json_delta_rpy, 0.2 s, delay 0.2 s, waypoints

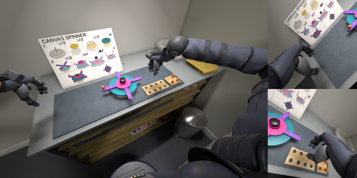R 537 -285 995, 1 0 -100, 100 -1 1, 23, tips 15 28 125, 24 66 125, 6 66 125, -10 40 66, -21 39 59. L 489 261 1035, 0 0 -100, -99 12 0, 49, tips 15 -15 125, 24 -79 125, 7 -79 126, -10 -41 66, -21 -39 59. Base. Camera 125 -25 1360, 64 -22 -74, -32 -95 0

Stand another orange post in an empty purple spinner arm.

{"right": {"position": {"x": -9.2, "y": -99.0, "z": -0.9}, "rotation": {"roll": 0.0, "pitch": 0.0, "yaw": -4.0}, "thumb": {"thumb_x": 0.0, "thumb_y": -0.1, "thumb_z": 0.0}, "index": {"index_x": 0.0, "index_y": 0.1, "index_z": 0.0}, "middle": {"middle_x": -0.4, "middle_y": -0.1, "middle_z": -0.2}, "ring": {"ring_x": 0.0, "ring_y": -0.1, "ring_z": 0.0}, "little": {"little_x": 0.3, "little_y": 0.0, "little_z": 0.1}}, "left": {"position": {"x": 0.1, "y": -0.5, "z": 0.3}, "rotation": {"roll": 0.2, "pitch": 0.1, "yaw": -0.1}, "thumb": {"thumb_x": 0.1, "thumb_y": -0.3, "thumb_z": 0.0}, "index": {"index_x": 0.0, "index_y": 0.6, "index_z": 0.0}, "ring": {"ring_x": 0.0, "ring_y": 0.1, "ring_z": -1.4}, "little": {"little_x": -0.4, "little_y": -0.7, "little_z": -0.8}}, "base": {"forward": 0.3, "left": 0.0, "turn_left": 0.0}}
